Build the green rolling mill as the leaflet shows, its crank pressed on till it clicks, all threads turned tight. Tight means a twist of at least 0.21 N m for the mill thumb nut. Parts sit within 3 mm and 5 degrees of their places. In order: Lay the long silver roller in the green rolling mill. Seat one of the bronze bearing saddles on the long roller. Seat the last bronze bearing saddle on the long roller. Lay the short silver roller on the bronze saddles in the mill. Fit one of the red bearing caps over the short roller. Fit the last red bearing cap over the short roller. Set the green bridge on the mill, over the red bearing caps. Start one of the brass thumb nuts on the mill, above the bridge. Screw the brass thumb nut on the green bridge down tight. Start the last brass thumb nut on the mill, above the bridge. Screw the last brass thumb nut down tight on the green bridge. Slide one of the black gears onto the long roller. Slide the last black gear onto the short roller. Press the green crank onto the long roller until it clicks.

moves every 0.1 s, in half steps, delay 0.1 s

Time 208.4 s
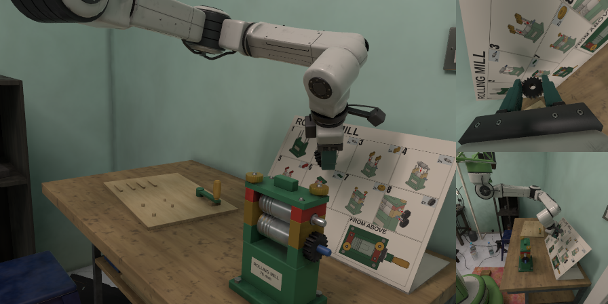C513 R563546452520578560490562422041e490480475

R555478401506520538500e609444397
R535480393506520538500e592450395
R513482387505518536500e581448389
R494486385503516534500e564462397
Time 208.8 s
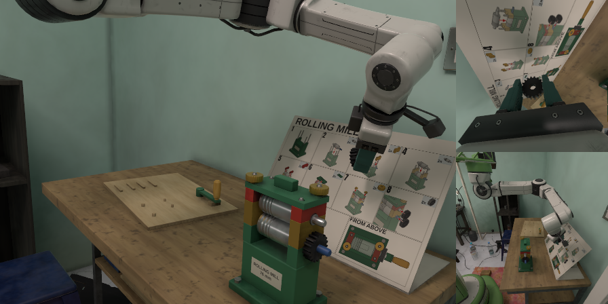C513 R573542428505578562459558430041e518464448

R476488386503516532500e550470406
R462492389503516532500e541482412
R453496391502514530500e534490417
R445500393499512527500e528492420
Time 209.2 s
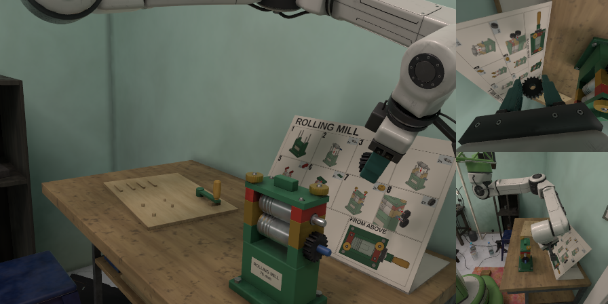C513 R566540404494577563439547436041e527460429

R438502399499510523500e522498430
R435504403500508520500e517506437
R435510416501506512500e515502436
R440514429e511500445
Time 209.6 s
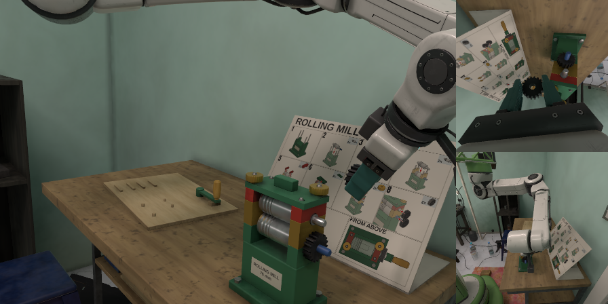C513 R554541386488576564430539440041e531460418

R452518457500500502500e506508470
R468522482e503512487
R485514495e502510498
hold
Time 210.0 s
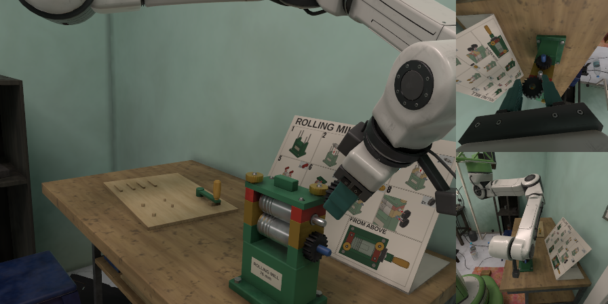C513 R545545378487576564429538441041e532461410

hold
hold
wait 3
R500506500
R500514500
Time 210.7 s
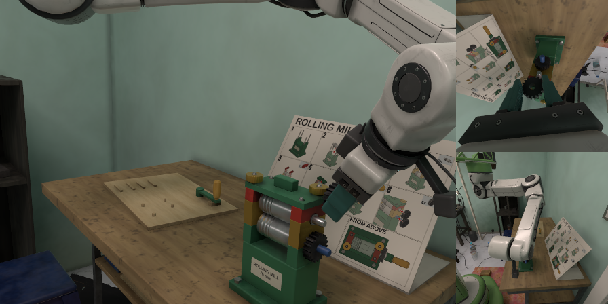C513 R545545378487576564429538441041e532462410

R498524500
R498530500
R498534502
R498534502
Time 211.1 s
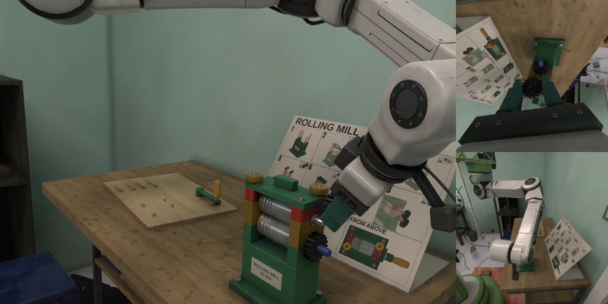C513 R545550378487576564429538441041e533465410

R498526500e501514496
R498518500e501506494
R497508505
R495502507
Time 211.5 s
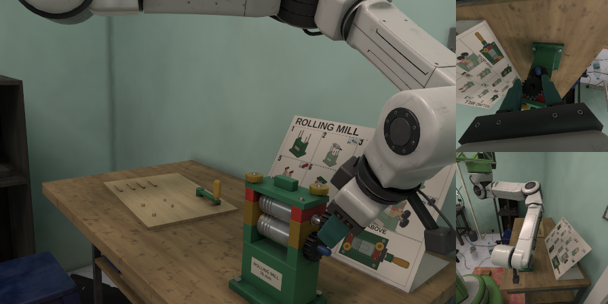C513 R545556378487576564429538441041e533469409

R495498507
R495500505
R495500505
R495500505
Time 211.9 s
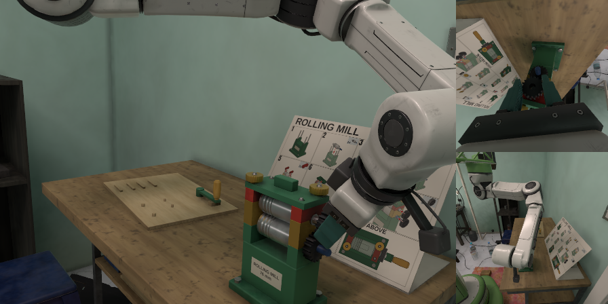C513 R544556379487576564429538441041e533469410

hold
hold
hold
R495498507
R490498512
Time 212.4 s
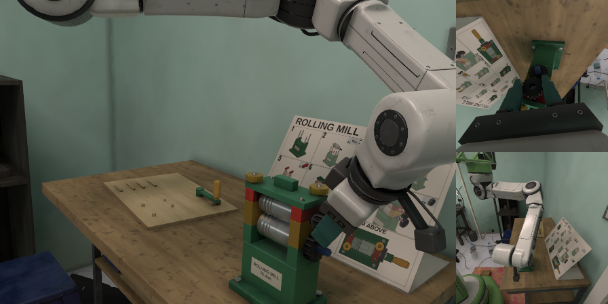C513 R543556380487576564429538441041e533468411

R488498513
R490500510
hold
R498498502
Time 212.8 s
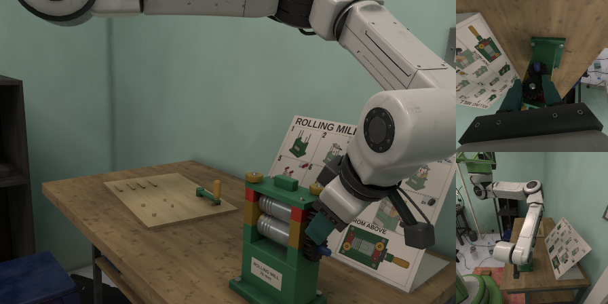C513 R541556382487576564429538441041e532468413

hold
hold
R498500500500500500510
R500500500500500500508
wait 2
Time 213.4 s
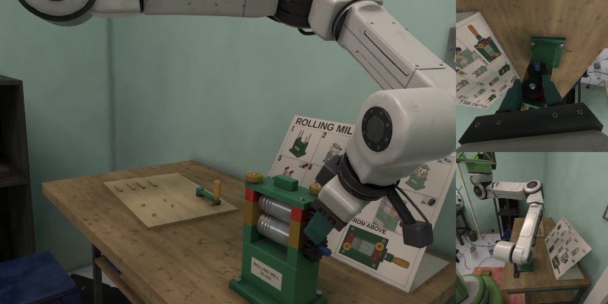C513 R541556383487576564429538441047e532468414

hold
hold
hold
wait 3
R508500488
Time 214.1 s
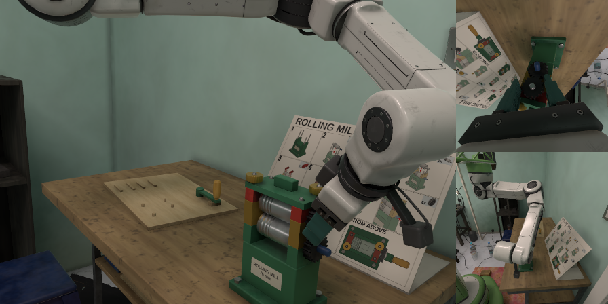C513 R541556383487576564429538441049e532468414

R518498478
R523490473500498498500
R519482475499496496500
R514470481495486487500e499474496
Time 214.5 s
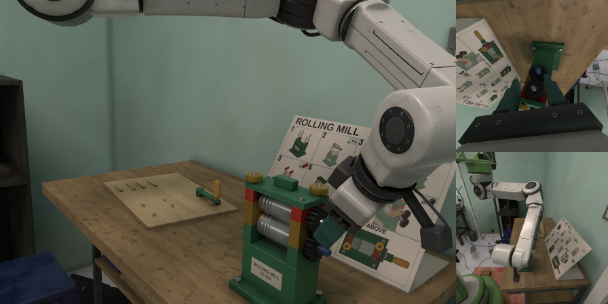C513 R545554378487576563430538439049e533468409

R509462486491474475500
R505458493487464468500
R500460498484458464500
R496460501482454465500e484462552
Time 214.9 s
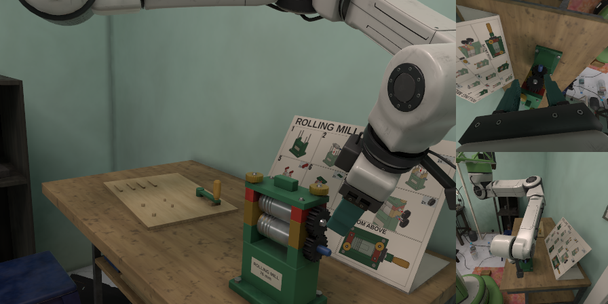C513 R546546376490584554456545422049e531461416

R493464504481452467500e481462555
R491470508481450469500
R488474513482450471500
R487474515480448474500
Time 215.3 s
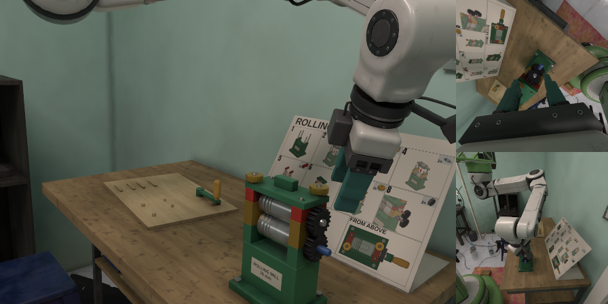C513 R545540377494591541492540409049e528455425

R483478518478448474500e465476569
R482482522479446478500e461478569
R479482527479446480500e458484570
R476486534478448482500e451490576
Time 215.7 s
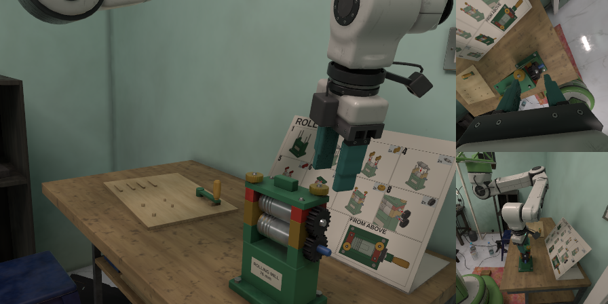C513 R541535382499597523538521410049e519450443

R474490542480450484500e443492579
R470496563485450487500e433490580
R469500584491450488500
R475500595497448484500
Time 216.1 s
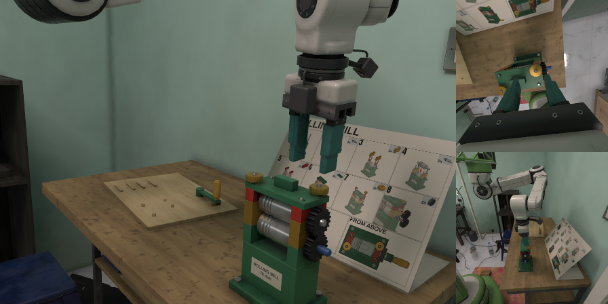C513 R536534392503599512567507426049e509449456

R483500594499444484500e421484564
R490500586499442484500e427486552
R495502581496442482490e429488543
R498502576496442480500
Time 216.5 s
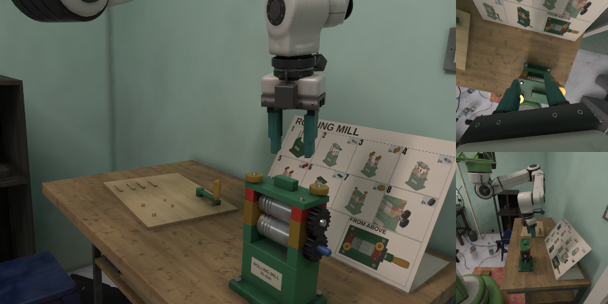C513 R532534411510599513591496459049e492446470

R501502573496442480500
R502502569494442483500
R501502565492442481500e439504529
R501502563490442482500e438506527
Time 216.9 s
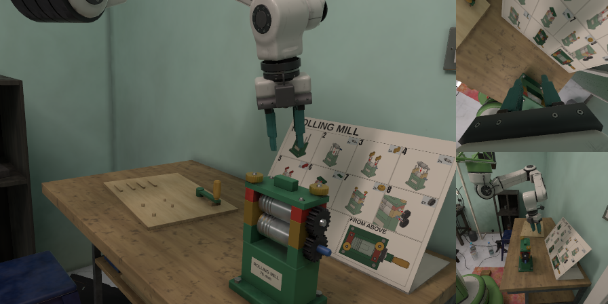C513 R532535427517597515598482501039e478446478

R503502561488444482500e438510525
R505502560486444482500e438518525
R502502559484444483500e436520524
R502504557482444483500e437524521
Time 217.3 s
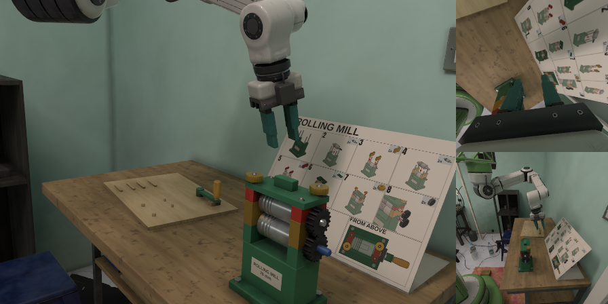C513 R533536441525596514584471547039e461449485

R501504555480444484500e440528517
R501504553478444484500e440528515
R501504553478446484500
R499504551477446487500
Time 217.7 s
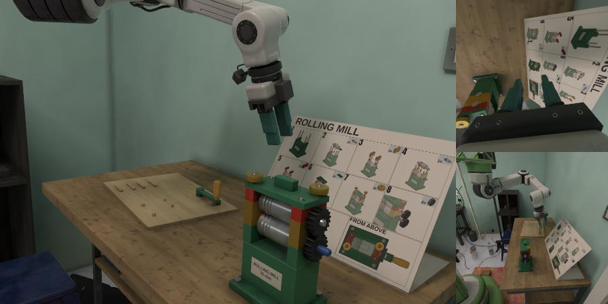C513 R533537453531594511554473580039e448455488

R499504551473446489500
R497506552471446490500
R497506552473448489500e449536502
R496506550473448489500e451532500
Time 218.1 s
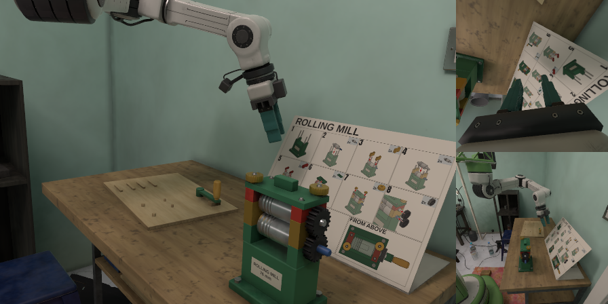C513 R533538462535594506521486597039e439462489

R494506550471448490500e453534500
R492506549470448492500e454540497
R492506549470448492500e456534497
R490510547468448494500
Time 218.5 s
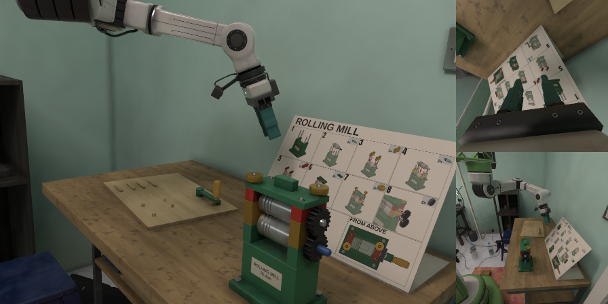C513 R531539473540592500483507598039e429469489

R486506550468448494500
R484512548467448497500
R483510546465450497500
R481510545465452499500e474530491
